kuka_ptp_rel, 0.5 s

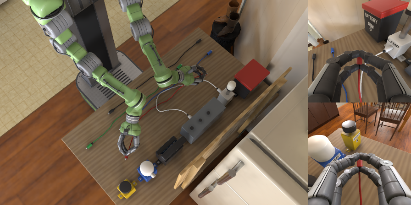R joints -6 -5 69 42 105 92 -54, 651 -319 104, 46 -67 -58, -84 -54 -4, 0, tips 18 -4 145, 18 4 145, -18 9 147, -18 -9 146. L joints -21 5 61 36 80 121 -61, 607 222 104, 28 80 -53, 89 -42 -17, 0, tips 18 4 145, 18 -5 145, -18 -9 147, -18 9 147. Torso joints 632. Base. Camera 982 -426 1469, -29 25 -92, 68 74 -2

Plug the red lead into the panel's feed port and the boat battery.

R: PTP_REL {A1 -10.32, A2 -3.40, A3 0.76, A4 3.54, A5 4.29, A6 -3.94, A7 -2.08}
L: PTP_REL {A1 7.11, A2 -12.54, A3 4.93, A4 10.82, A5 12.24, A6 -20.52, A7 -9.64}
